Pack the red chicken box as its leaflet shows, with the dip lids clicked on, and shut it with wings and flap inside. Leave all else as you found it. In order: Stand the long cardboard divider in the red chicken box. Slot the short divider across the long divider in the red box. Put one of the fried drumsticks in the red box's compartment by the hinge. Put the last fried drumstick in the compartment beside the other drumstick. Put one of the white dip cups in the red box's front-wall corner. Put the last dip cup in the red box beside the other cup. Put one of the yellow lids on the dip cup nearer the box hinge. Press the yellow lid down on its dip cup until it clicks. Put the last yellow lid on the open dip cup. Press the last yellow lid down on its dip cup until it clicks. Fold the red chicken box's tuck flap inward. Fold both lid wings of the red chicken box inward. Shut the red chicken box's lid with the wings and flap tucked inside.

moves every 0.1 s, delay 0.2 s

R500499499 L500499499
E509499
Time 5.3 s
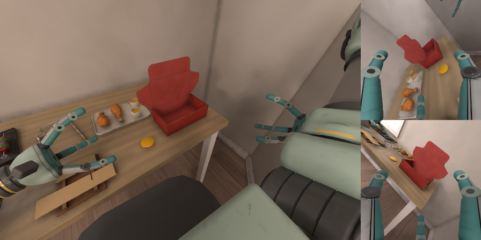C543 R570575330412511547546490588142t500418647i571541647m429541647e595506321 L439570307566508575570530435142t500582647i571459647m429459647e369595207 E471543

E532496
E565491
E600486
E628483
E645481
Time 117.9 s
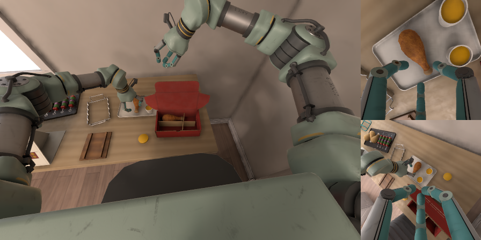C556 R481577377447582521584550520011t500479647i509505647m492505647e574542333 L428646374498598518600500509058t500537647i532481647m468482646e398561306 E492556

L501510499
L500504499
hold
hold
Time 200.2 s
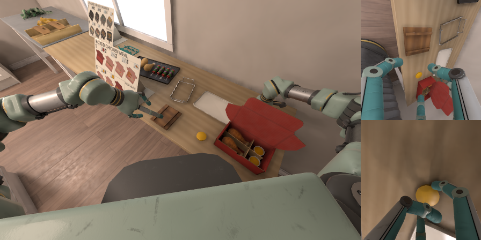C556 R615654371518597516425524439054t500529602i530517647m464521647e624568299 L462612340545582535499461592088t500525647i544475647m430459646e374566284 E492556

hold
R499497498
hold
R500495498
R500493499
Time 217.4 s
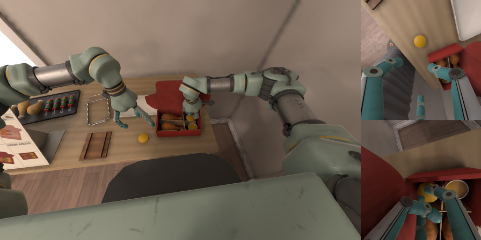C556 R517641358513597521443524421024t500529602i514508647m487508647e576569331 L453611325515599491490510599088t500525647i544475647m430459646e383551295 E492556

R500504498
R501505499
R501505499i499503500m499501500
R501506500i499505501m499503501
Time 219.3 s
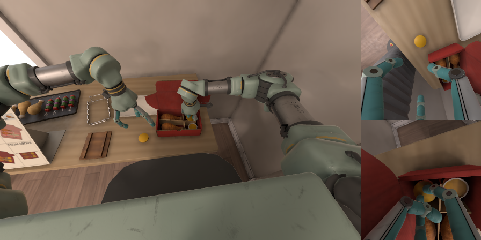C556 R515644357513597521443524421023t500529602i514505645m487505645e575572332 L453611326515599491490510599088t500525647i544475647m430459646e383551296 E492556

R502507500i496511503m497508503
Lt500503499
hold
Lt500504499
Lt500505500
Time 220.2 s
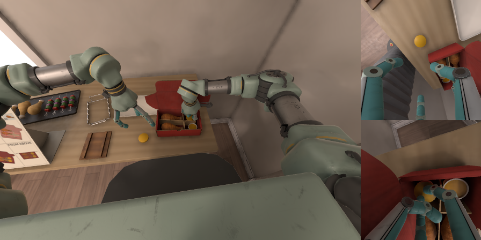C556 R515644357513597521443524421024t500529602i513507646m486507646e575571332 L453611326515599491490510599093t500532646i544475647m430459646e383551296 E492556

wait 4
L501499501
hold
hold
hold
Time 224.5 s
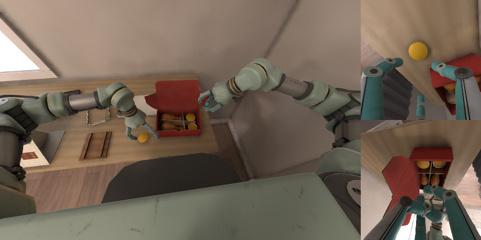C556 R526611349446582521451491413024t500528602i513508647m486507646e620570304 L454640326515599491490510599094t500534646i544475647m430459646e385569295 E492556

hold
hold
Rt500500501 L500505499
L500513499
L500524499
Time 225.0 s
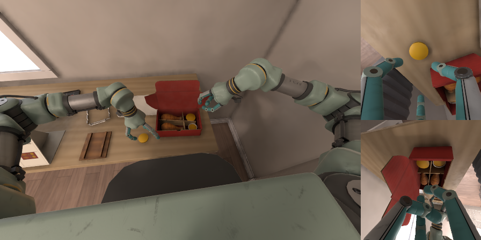C556 R526611349446582521451491413024t500528601i513508647m486507646e619570304 L454640325515599491490510599094t500534646i544475647m430459646e385569295 E492556

L499531499
Rt500500499 L499530499
L499525500
L500516499
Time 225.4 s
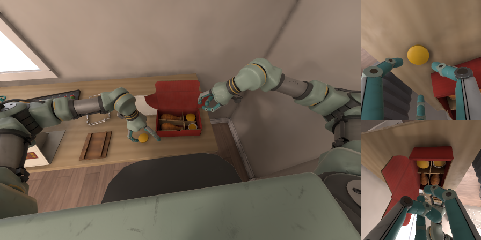C556 R526611349446582521451491413024t500528602i513508647m486507646e619570304 L454647325515599491490510599094t500534646i544475647m430459646e386572295 E492556

L500510499
Rt500500501
hold
hold
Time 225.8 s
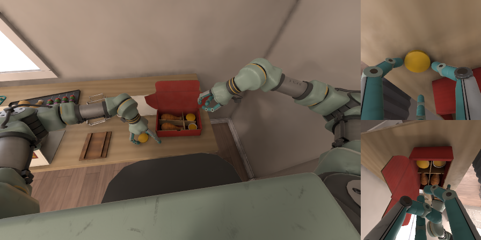C556 R526611349446582521451491413024t500528601i513508647m486507646e619570304 L454653325515599491490510599094t500534646i544475647m430459646e387576294 E492556

hold
Rt500500499
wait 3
Rt500500501
hold
hold
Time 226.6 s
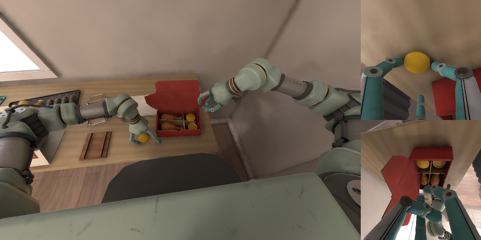C556 R526611349446582521451491413024t500528601i513508647m486507646e619570304 L454653326515599491490510599094t500534646i544475647m430459646e387577294 E492556

hold
Rt500500499
hold
hold
L499500499
Rt500500501
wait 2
Li501499500
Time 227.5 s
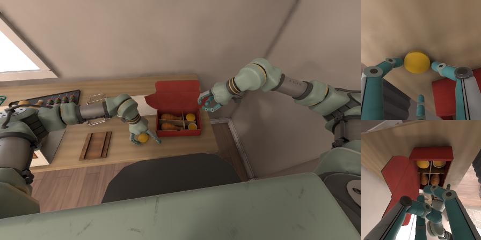C556 R526611349446582521451491413024t500528601i513508647m486507646e619570304 L453653326515599491490510599094t500534646i543475647m430459646e387577294 E492556

Rt500500499 Li502499500
hold
Li503498500
hold
Rt500500501
Lt500498501i496502500
Li496503500
Lt500497501
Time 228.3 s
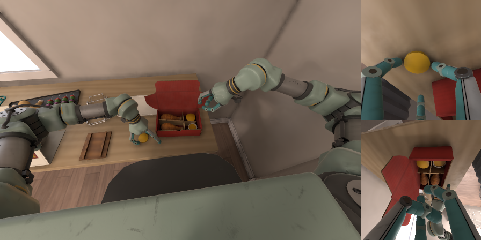C556 R526611349446582521451491413024t500528602i513508647m486507646e619570304 L453654326515599491490510599095t500534646i545474646m430459646e387577294 E492556

Rt500500499 Lt500496500
Lt500495499
Lt500494499
Lt500494499i499501500
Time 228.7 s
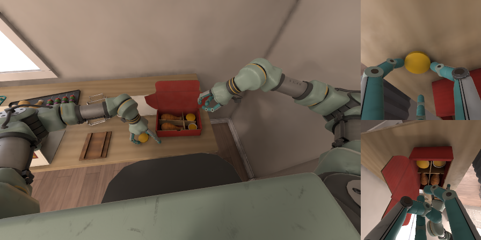C556 R526611349446582521451491413024t500528602i513508647m486507646e619570304 L453654326515599492490510599090t500531647i541476646m430459646e387577294 E492556

Rt500500501 Lt500495499
Lt500497499
Lt500499499
Lt500501499
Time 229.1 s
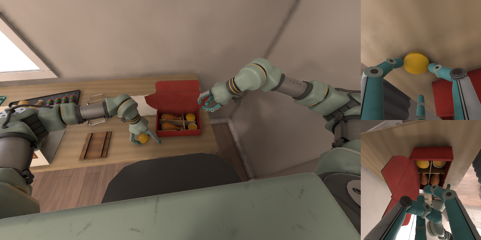C556 R526611349446582521451491413024t500528602i513508647m486507646e619570304 L453654326515599491490510599088t500526646i542475646m430459646e387577294 E492556

Rt500500499 Lt500503500
Lt500504500
hold
Lt500498501
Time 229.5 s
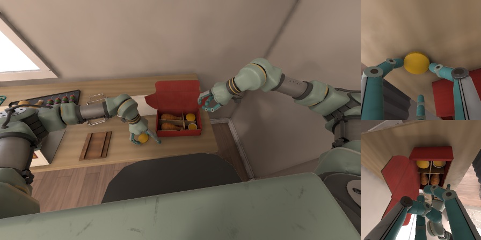C556 R526611349446582521451491413024t500528602i513508647m486507646e619570304 L453654326515599491490510599090t500529646i542476646m430459646e387577294 E492556

Rt500500501 Li497502500
hold
Lt500498499i497502500
Lt500497499i497502500
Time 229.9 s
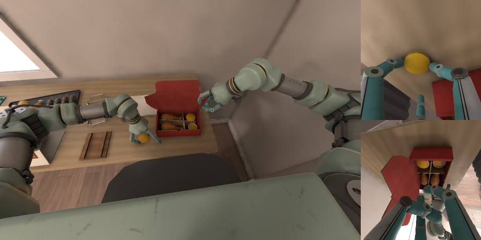C556 R526611349446582521451491413024t500528602i513508647m486507646e619570304 L453654326515599491490510599089t500529647i541476646m430459646e387577294 E492556

Rt500500499 Lt500498499i497503500
Lt500498499
Li497504500
hold
Rt500500501 Li497505499
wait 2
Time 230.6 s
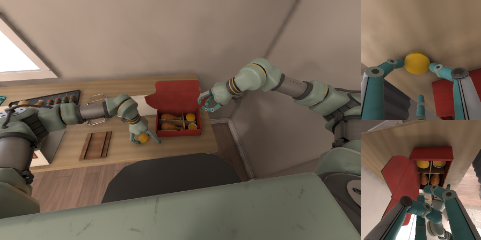C556 R526611349446582521451491413024t500528601i513508647m486507646e619570304 L453654326515599491490510599088t500528646i540476647m430459646e387577294 E492556

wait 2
Rt500499500
L500498498
Rt500500499 L500497498
Rt500501500 L500496499
L500493499
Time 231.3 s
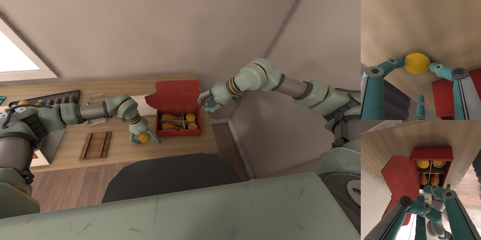C556 R526611349446582521451491413023t500528602i513508647m486507646e619570304 L453654326515599491490510599088t500529646i540478646m430459646e387577294 E492556

L500491499
L500490499
Rt500499500 L499491499
hold
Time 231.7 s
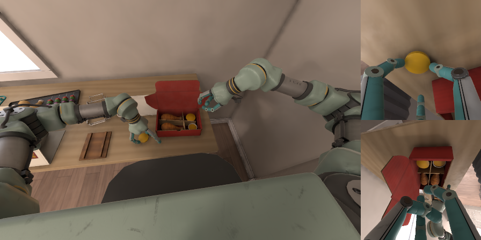C556 R526611349446582521451491413024t500529602i513508647m486507646e619570304 L454652325515599491490510599088t500529646i541478646m430459646e387576294 E492556

Rt500500499 L499497499499500500500
hold
Rt500500501 L500499499
Rt500500501
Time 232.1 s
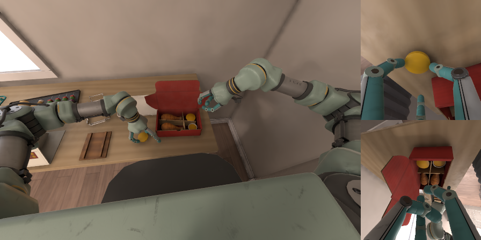C556 R526611349446582521451491413024t500528602i513508647m486507646e619570304 L453650325515599491490510599088t500529646i541478646m430459646e386575294 E492556

hold
R501497500t500500499 L500495499
R505493503 L500488499
R511485509 L500475499
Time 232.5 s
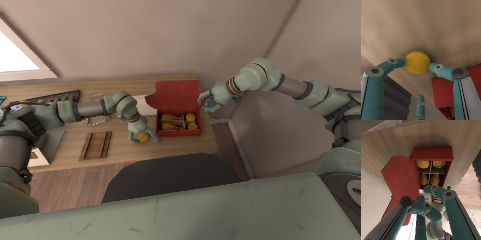C556 R526611349446582521451491413024t500528603i513508647m486507646e619570304 L453650325515598490490511599088t500529646i541478646m430459646e387575295 E492556

R519477514 L500461499
R526470521t500500501 L506450499500501500500
R532466528 L516446498500502500500
R533466534 L532449499500504500500
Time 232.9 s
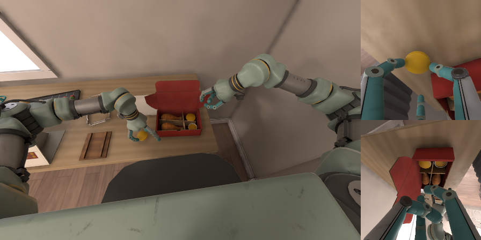C556 R529608351447582521451491413024t500528601i513508647m486507646e621568304 L454644326515598491490511599088t500529646i541478646m430459646e386572295 E492556

R530470536t500500499 L548456500500506500500
R524477533 L563467502500508500500
R516483526 L572476506500509500500
R509489517 L578486509500509500500
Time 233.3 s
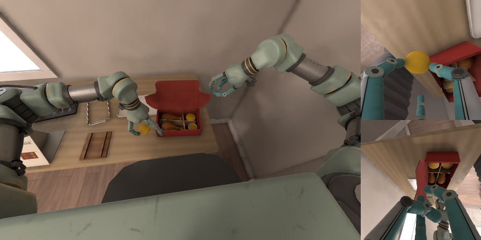C556 R539598362446582521451490413024t500528602i513508647m486507646e622563303 L462628326515598490493511599088t500529646i541478646m430459646e390563301 E492556

R504493508t500500501 L579493512500508499500
L579499514500509499500
L578502517500509499500
Rt500500499 L574507517501509500500
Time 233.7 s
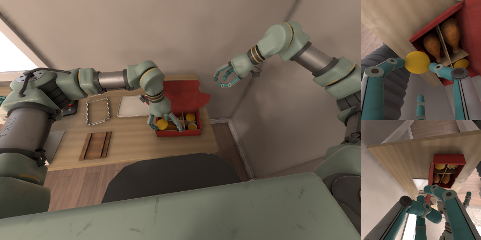C556 R543594369446582521452490413024t500528602i513508647m486507646e620561305 L485622329513598489503511599088t500529646i541478646m430459646e411560313 E492556

L568512516501507500500
L555518513501506500500
L538524508501504499500
Rt500500501 L521525504
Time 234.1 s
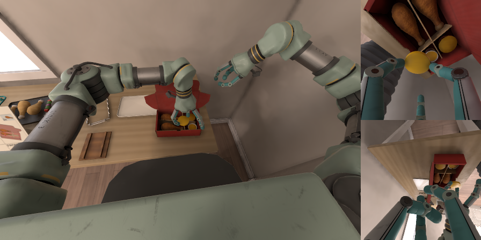C556 R543593369446582521451490413024t500528601i513508647m486507646e620560305 L510624335512598487513511599088t500529646i541478646m430459646e436561319 E492556

L509523501
L502515500
L500509499
R499499499t500500499
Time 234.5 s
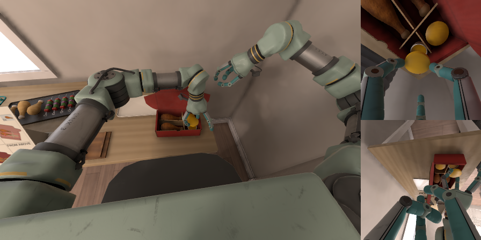C556 R543593369446582521451490413024t500528602i513508647m486507646e620560305 L520632337512598487516511598088t500529646i541478646m430459646e447565319 E492556

hold
L499499498
hold
Rt500500501
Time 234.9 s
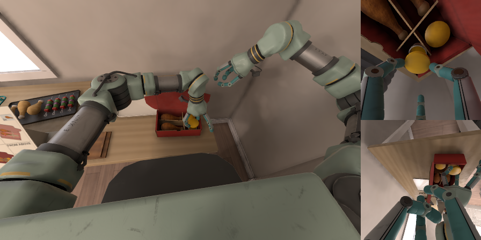C556 R543593369446582521451491413024t500528601i513508647m486507646e620560305 L520635338512598487516510598088t500529646i541478646m430459646e448567319 E492556

hold
L498498498
R498498499
Rt500500499 L498498499
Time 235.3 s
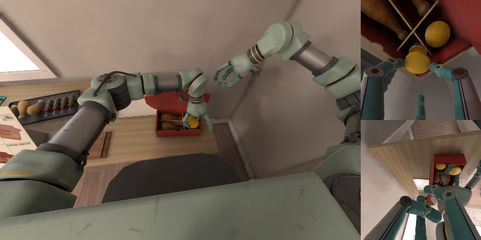C556 R543593369446582521451490413024t500528602i513508647m486507646e620560305 L520635338512598487516510598088t500529646i541478646m430459646e448567319 E492556

hold
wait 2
Rt500500501 L498503498500502500500
L498507497500504500500
L498514497500505500500
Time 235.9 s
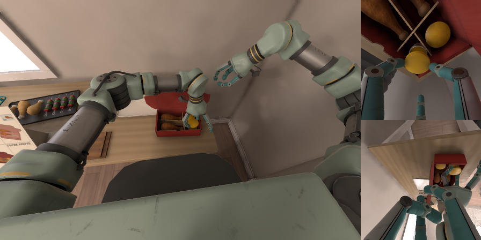C556 R542593369446582521451490413024t500528601i513508647m486507646e620560305 L520635338512598487516510598088t500529646i541478646m430459646e447567319 E492556

L498517497500505500500
Rt500500499 L499517498
L499513499
L499509499
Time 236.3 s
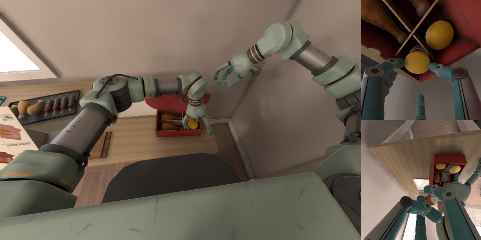C556 R542593369446582521451491413024t500528602i513508647m486507646e620560306 L519639337511598487521511597088t500529646i541478646m430459646e448569318 E492556

L499506498
Rt500500501 L499503498
hold
hold
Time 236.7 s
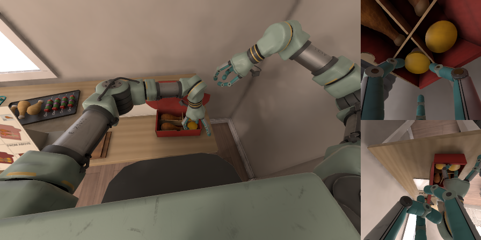C556 R542593369446582521451490413024t500528601i513508647m486507646e620560305 L519643337511598486522511597088t500529646i541478646m430459646e449571318 E492556

L499499499
hold
Rt500499500
hold
Rt500500499 L498498499
Rt500501500 L497498499
L496498499
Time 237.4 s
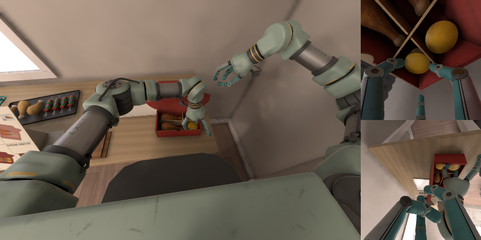C556 R542593369446582521451490413023t500528602i513508647m486507646e620560306 L519643337511598487522511597088t500529646i541478646m430459646e449572318 E492556

hold
L497499499
Rt500499500
hold
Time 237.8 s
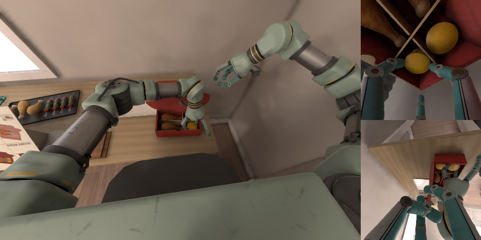C556 R542593369446582521451490413024t500529602i513508647m486507646e620560305 L519643337511598487522511597088t500529646i541478646m430459646e448572318 E492556

Rt500500499
hold
Rt500500501
Rt500500501
hold
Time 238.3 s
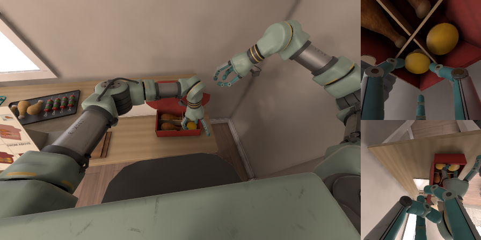C556 R542593369446582521451491413024t500528601i513508647m486507646e620560306 L518643337511598487522511597088t500529646i540478646m430459646e448572318 E492556

Rt500500499
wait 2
L500499498
Rt500500501 L500500498
L500501498
L500501499
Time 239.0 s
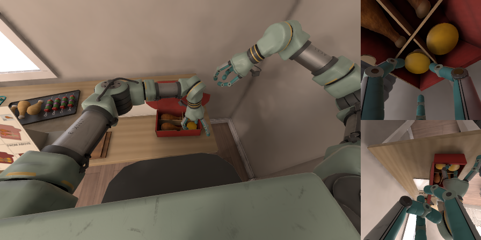C556 R542593369446582521451490413024t500528601i513508647m486507646e620560306 L518643337511598487522511597088t500529646i540478646m430459646e448572318 E492556

Rt500500499 L500501499
hold
hold
hold
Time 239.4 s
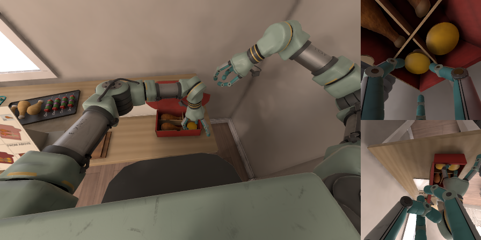C556 R542593369446582521451491413024t500528602i513508647m486507646e620560306 L519644337511598487522511597088t500529646i540478646m430459646e448572318 E492556

Rt500500501
hold
hold
Rt500500499
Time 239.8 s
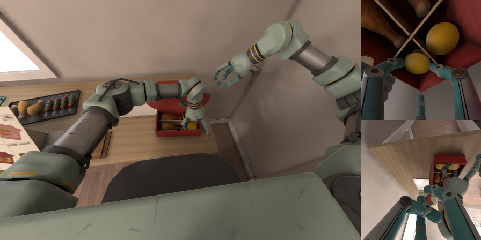C556 R542593369446582521451491413024t500528602i513508647m486507646e620560306 L519644337511598487522511597088t500529646i541478646m430459646e448572318 E492556

hold
L499498499
L499497499
Rt500500501 L500497498
L501498498
L501499498
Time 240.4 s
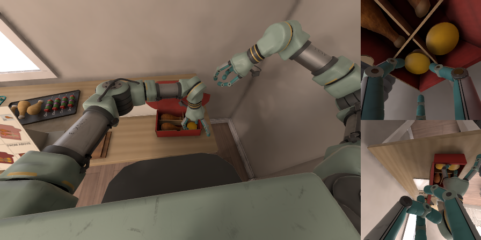C556 R542593369446582521451490413024t500528601i513508647m486507646e620560306 L519644337511598487522511597088t500529646i541478646m430459646e448572318 E492556

L501500499
Rt500500499 L500501499
hold
hold
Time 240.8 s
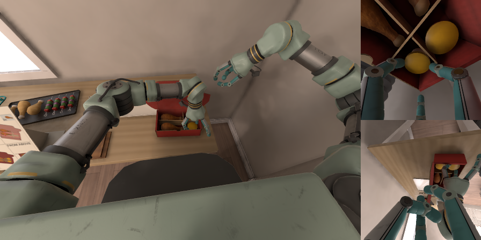C556 R542593369446582521451490413024t500528602i513508647m486507646e620560306 L519644337511598487522511597088t500529646i541478646m430459646e449572318 E492556

hold
Rt500500501
L499499498
hold
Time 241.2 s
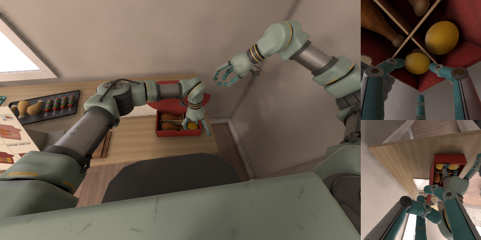C556 R542593369446582521451491413024t500528601i513508647m486507646e620560306 L519644337511598487522511597088t500529646i541478646m430459646e449572318 E492556

Lt500503500i504498500
Rt500500499 Lt500504500
Li504498500
Lt500503500
